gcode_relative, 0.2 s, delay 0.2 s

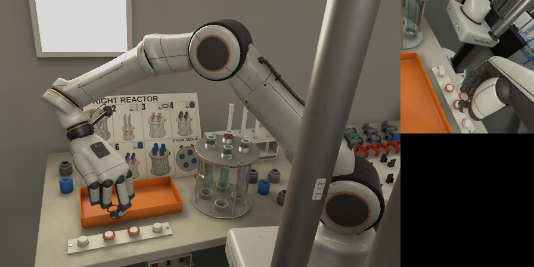R 301 461 103, 1 2 -100, -71 -70 -2, 22, tips 22 44 176, 33 87 178, 9 88 177, -14 59 86, -31 57 78. Base. Camera -405 374 642, 89 -16 -42, -15 -99 7

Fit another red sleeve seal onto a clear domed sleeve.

G91 G1 X12.5 Y-36.9 Z22.5 A0.0 B0.0 C0.0 S19.5
M100 (ring) 0.2 -0.8 1.6
M100 (little) 0.4 0.1 1.3
